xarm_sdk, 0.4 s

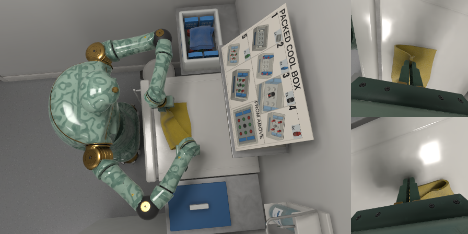R 533 -224 16, 1 -1 -100, -100 3 -1, 4. L 441 3 68, 21 1 -98, 98 -4 21, 5. Base. Camera 470 -306 1277, 1 21 -98, 100 -5 0
right.set_servo_cartesian([532.8, -224.4, 15.7, -179.4, -0.4, -91.8])
right.set_gripper_position(31)
left.set_servo_cartesian([441.4, 2.8, 68.0, 167.8, -1.0, 87.9])
left.set_gripper_position(37)
base.move(0.0, 0.0, 0.0)

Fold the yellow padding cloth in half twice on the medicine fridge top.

right.set_gripper_position(54)
left.set_servo_cartesian([468.0, 2.5, 46.8, 157.5, -0.6, 88.2])
left.set_gripper_position(0)
